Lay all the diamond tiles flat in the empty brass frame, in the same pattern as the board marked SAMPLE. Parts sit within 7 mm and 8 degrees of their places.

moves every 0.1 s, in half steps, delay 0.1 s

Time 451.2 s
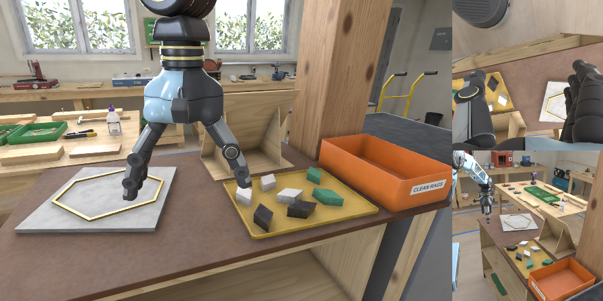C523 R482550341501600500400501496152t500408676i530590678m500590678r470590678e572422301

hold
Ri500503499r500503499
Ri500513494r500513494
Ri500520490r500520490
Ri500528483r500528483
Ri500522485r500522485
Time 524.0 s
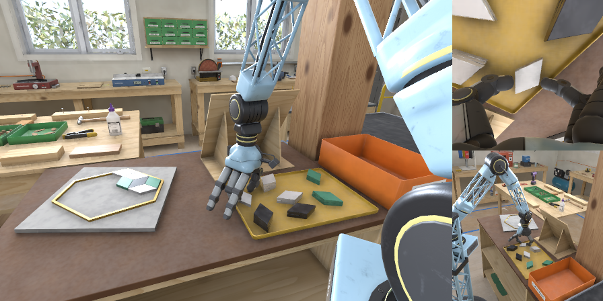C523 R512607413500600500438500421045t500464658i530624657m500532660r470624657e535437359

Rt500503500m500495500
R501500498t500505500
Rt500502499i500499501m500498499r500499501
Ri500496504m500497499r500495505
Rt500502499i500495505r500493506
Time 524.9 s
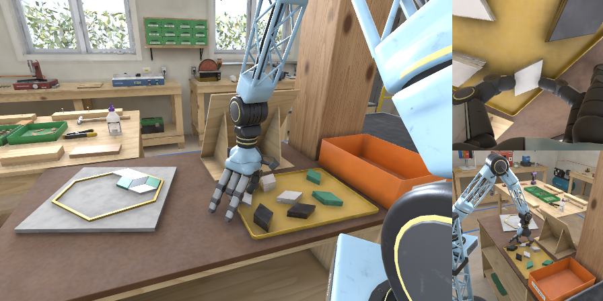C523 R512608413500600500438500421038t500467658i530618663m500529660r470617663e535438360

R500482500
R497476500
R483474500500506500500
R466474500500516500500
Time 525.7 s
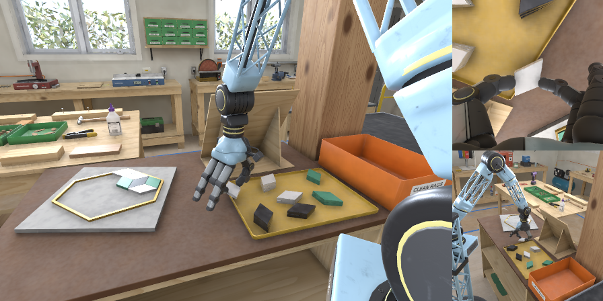C523 R500600413500600500425500434038t500467658i530612667m500529660r470613666e528435354

R381500508500554500500
R377500510500554500500
R376500514500554500500
R377500517500554500500e411536487
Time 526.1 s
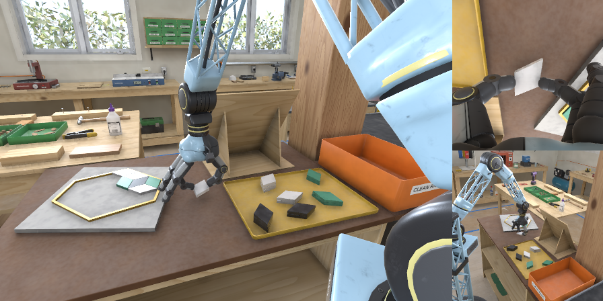C523 R474600415500600500405500469038t500467658i530610668m500529660r470613666e510440353

R379500521500554500500e412540486
R379500524502554501500e417544489
R381500528502556501500e421548493
R382500531500556503500e423554494
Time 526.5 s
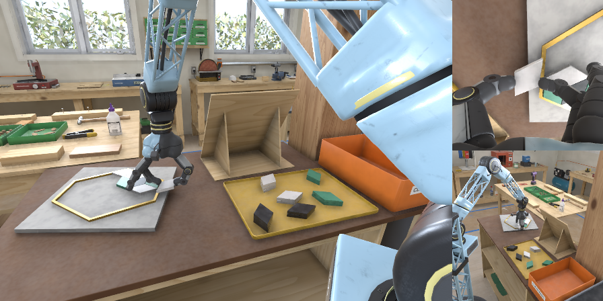C523 R448600420501600500401501510038t500467658i530610668m500529660r470613666e490449351

R382500533500554503500
R383500536502554501500
R385500540502554501500
R388500542502554501500
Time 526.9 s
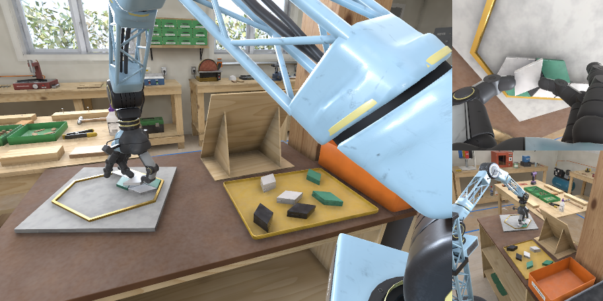C523 R422600427501600500414501551038t500467658i530610668m500529660r470613666e473463350

R398500542502550501500
R411500537500542503500
R433502531500532503500
R455500524500522503500
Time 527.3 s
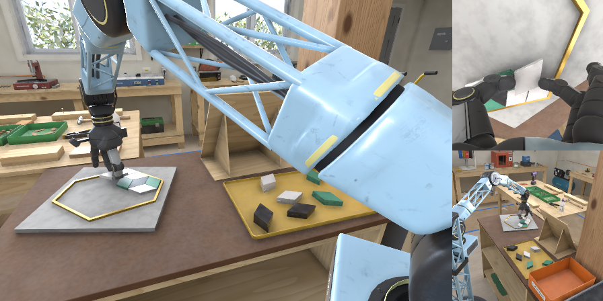C523 R401600435501600500436501577038t500467658i530610668m500529660r470613666e461482353

R476500512502512501500
hold
hold
hold
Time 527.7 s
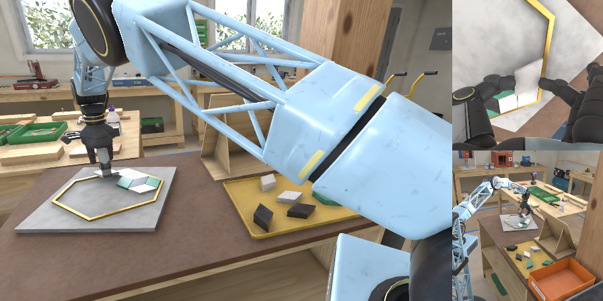C523 R393600440501600500448501585038t500467658i530610668m500529660r470613666e459489354

R502504504
R502510504503500500500
R503512502
R500512500
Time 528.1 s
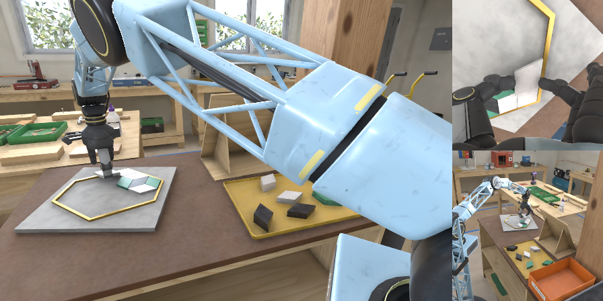C523 R393601440501600501448500585038t500467658i530610668m500529660r470613666e459489354

R502512501
R502514501
R502508501
R503504502
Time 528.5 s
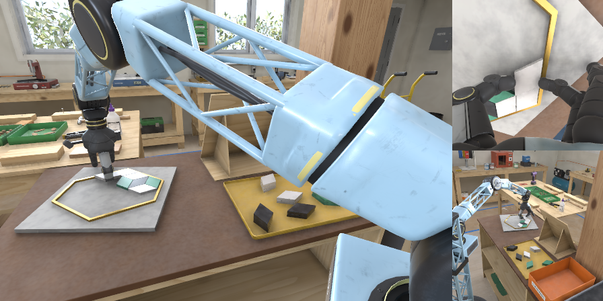C523 R393604440501600501448500585038t500467658i530610668m500529660r470613666e458491355

hold
hold
hold
R500500500t500501500m500498499
Rt500501500m500499500
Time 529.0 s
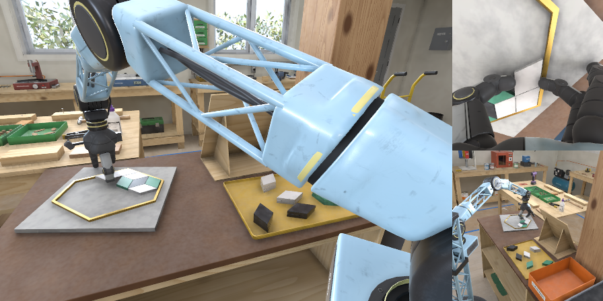C523 R394605441501600501448499585038t500467658i530610668m500529660r470613666e458491355

Rt500499500m500501500
hold
R500492500t500498500m500502500
R503484500t500497500i500506496m500504500r500505496
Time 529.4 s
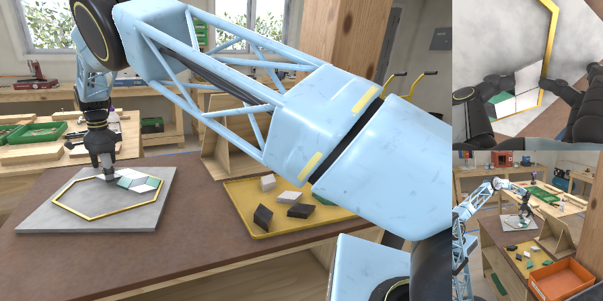C523 R394605441501600501448499585039t500467658i530610668m500529660r470613666e458491355

R515474493500498500500i500510493r500508494
R532468486498496499500i500511492r500509493
R555466475498492499500i500508493r500506494
R577472469500490500500i500505495r500504497
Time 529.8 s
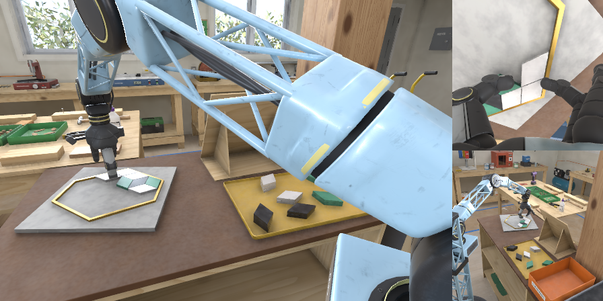C523 R399599439501600501446500584045t500464658i530620661m500533660r470622660e460485353

R597482461500488500500i500503497r500503497
R612492455498486499500i500503498e545414471
R617500451498486499500r500502498
R617500451498486499500
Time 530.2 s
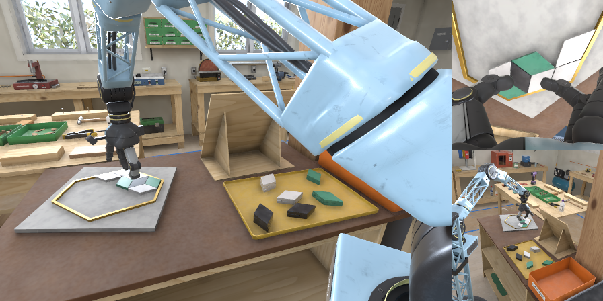C523 R420596429500600501438499578046t500464658i530625656m500533660r470624657e469465347

R618498452498486499500
R619498455498484499500
R618500452500484497500
R618500452500486497500
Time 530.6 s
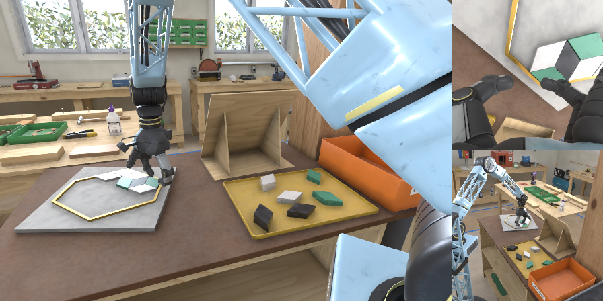C523 R446596419499600501429499570046t500464658i530625657m500533660r470625657e483449343

R616500453498486499500
R617500454497486498500
R620500453497486498500
R618500452498486499500
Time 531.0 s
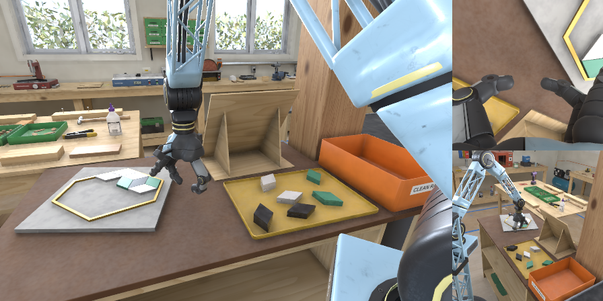C523 R472596408500600501422499562046t500464658i530625657m500533660r470625657e497438340

R618498452498484499500
R618498452500484497500e558468485
R617500454500486497500e558472485
R613500453498486499500e560474489
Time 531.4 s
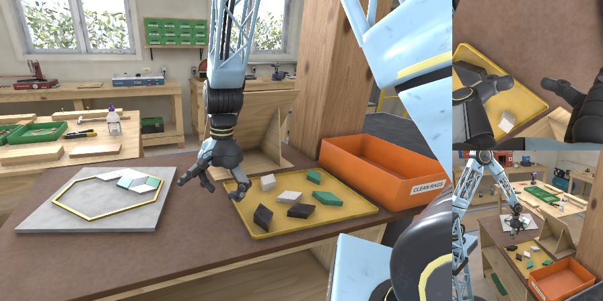C523 R497596397500600501415499552046t500464658i530625657m500533660r470625657e512429338

R605500457498488499500e559478491
R590500464498490499500e550482492
R570500472498492499500
R547500482498494499500
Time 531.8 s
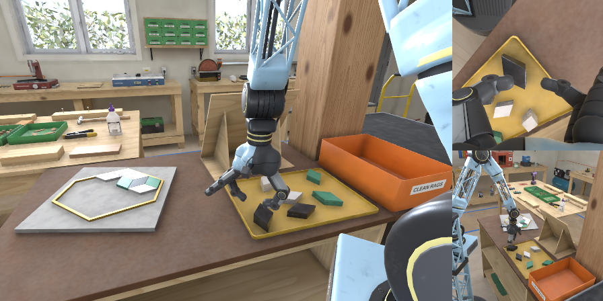C523 R518596388499600500410499544046t500464658i530625657m500533660r470625657e525424335

R524500490
hold
hold
hold
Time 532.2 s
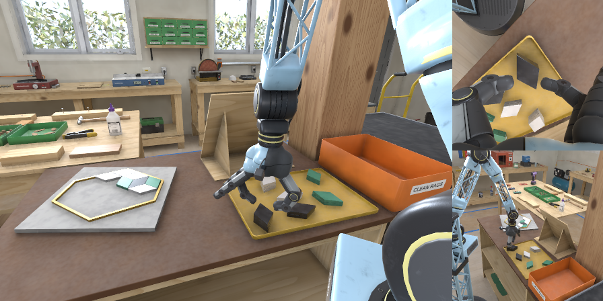C523 R523596386499600500409499542046t500464658i530625657m500533660r470625657e529423334

R499512502501500498500
R499524502
R499530502
R500526503m500498500
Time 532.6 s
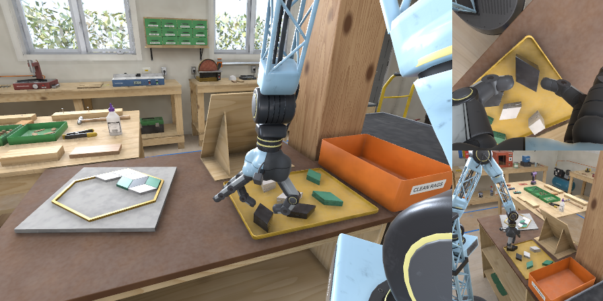C523 R523599386500600500409500542046t500464658i530625657m500533660r470625657e528425337

R500518500t500504500m500495500
R500510500m500495500
R500504500t500503500m500495500
Rt500504500
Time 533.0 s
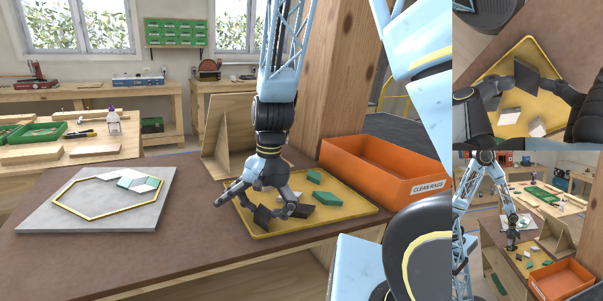C523 R523603386500600500409500542039t500467658i530625657m500529660r470625657e527427341

Rt500502499i500499501m500497499r500499501
Ri500496503r500494505
Rt500502499i500495505m500496498r500493506
Ri500495504r500492506
Ri500493506m500497499r500493506
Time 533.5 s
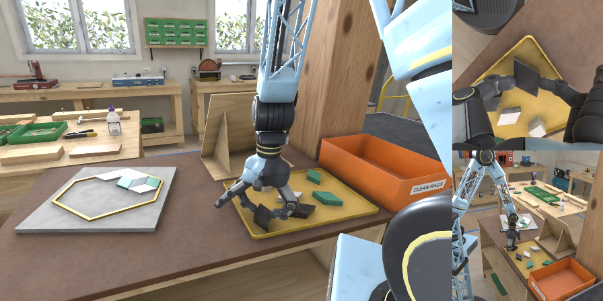C523 R523603386500600500409500542038t500467658i530621660m500529660r470619662e527427341

R500498500r500493505
R497492500
R486486505500502500500i500500499r500499500
R470482511500504500500t500503499r500499500
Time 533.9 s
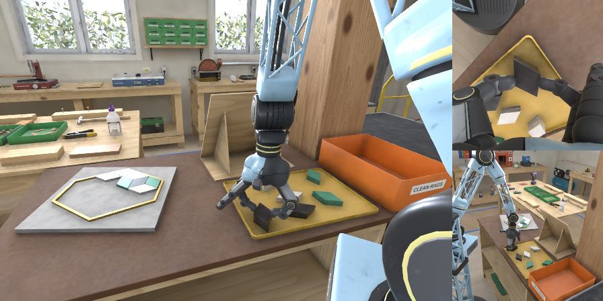C523 R522602386500600500409500543038t500467658i530615665m500528660r470611667e527427341

R448484517500508500500
R426486523500510500500
R406492531500512500500
R394496534500514500500
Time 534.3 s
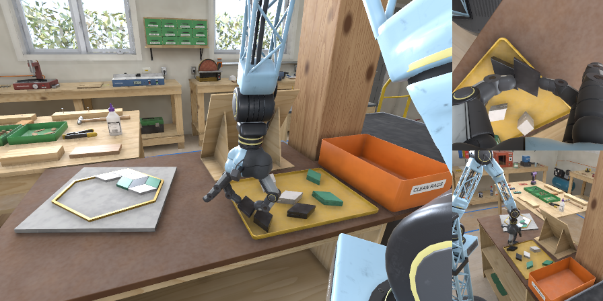C523 R510599391500600500412500548038t500467658i530611668m500529660r470611667e521427338

R387500537500514500500
R387500537499514502500
R387500537500514503500
R389500538502516501500
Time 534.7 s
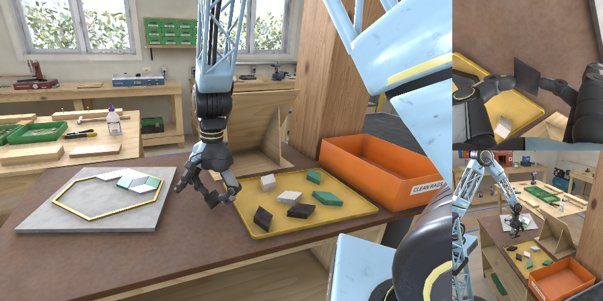C523 R485598399500600499418501558038t500467658i530611668m500529660r470611667e507432339

R388500535502516501500e431536500
R388500535502514501500
R388500535500514503500
R390500536499514502500
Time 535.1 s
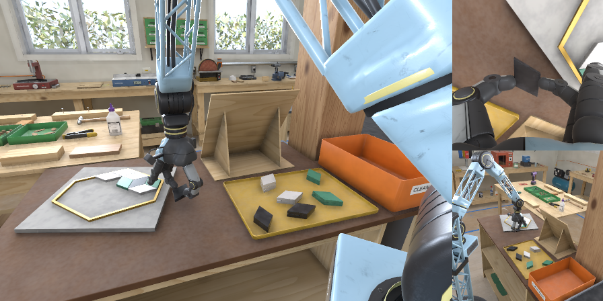C523 R461598408501600500426501567038t500467658i530611668m500529660r470611667e492440339

R389500538500514500500
R387500537502514501500
R388500535502516501500
R391500538500516503500
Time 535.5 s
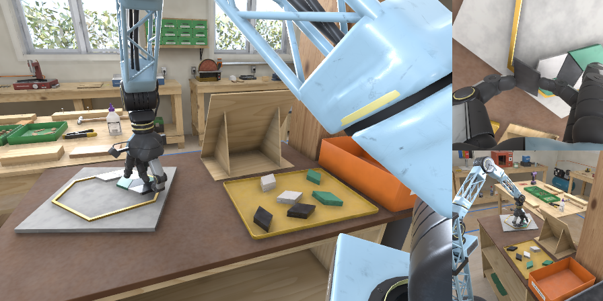C523 R436598416501600499434501575038t500467658i530611668m500529660r470611667e479451341

R389502538500514503500
R391502538502514501500
R401504535502514501500e450568508
R413506528502510504500
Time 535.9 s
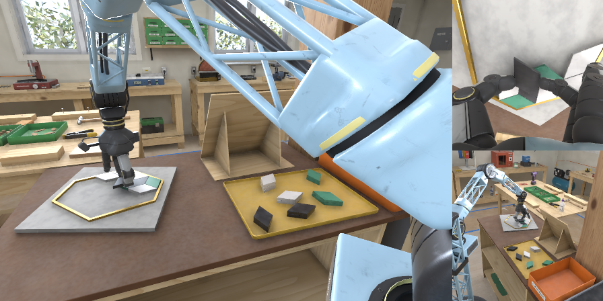C523 R412599424501600499443501582038t500467658i530611668m500529660r470611667e467465344

R436504520502508504500
R458502514502506501500
R479500509
R493502503
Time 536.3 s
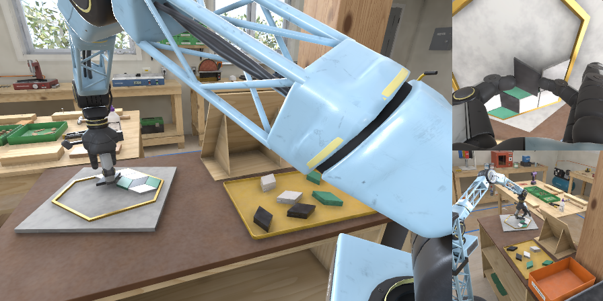C523 R400600429501600500448501585038t500467658i530611668m500529661r470611667e460476346

hold
hold
R500504500502500501500
R499510502503500500500
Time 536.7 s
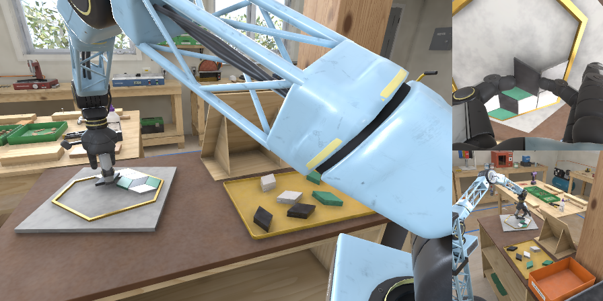C523 R399600429500600500448500585038t500467658i530611668m500529661r470611667e459477346

R499512502
R498512499
R500512500
R502510501
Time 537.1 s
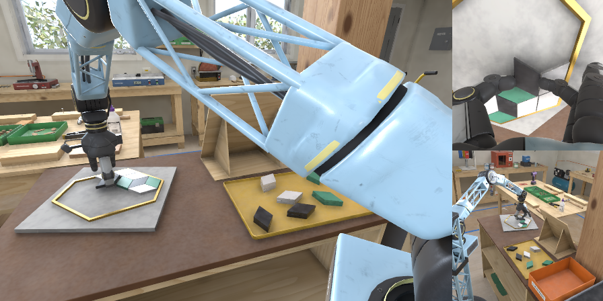C523 R399603429500600501448499585038t500467658i530611668m500529661r470611667e459478346

R504506505
R505502506
R504500505
hold
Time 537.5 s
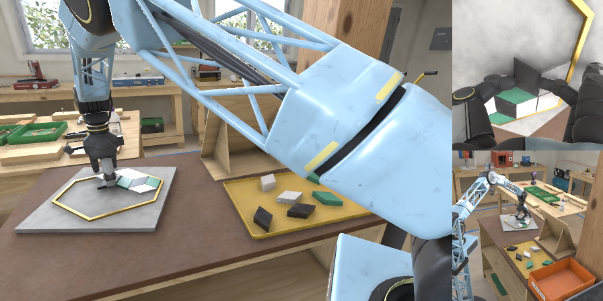C523 R400604430500600501448499585038t500467658i530611668m500529661r470611667e459479347

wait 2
R500500500t500501499i500503498m500498499
R500502500t500501500i500501500m500499500
Rt500499500m500501500
R500498500
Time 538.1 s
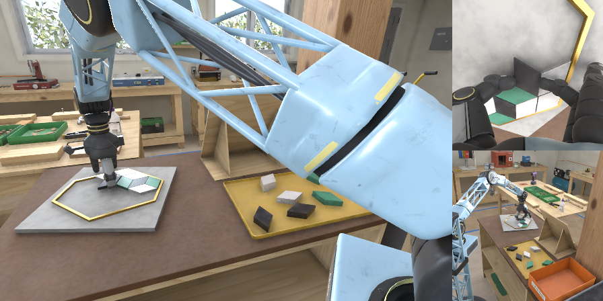C523 R400604430500600501448499585038t500467658i530612668m500529661r470611667e459479347

R500492500t500498500i500498501m500502500
R500486500t500496500i500506496m500505500r500506496
R501478498t500498500i500510492m500504500r500510493
R504472498i500511491r500510493
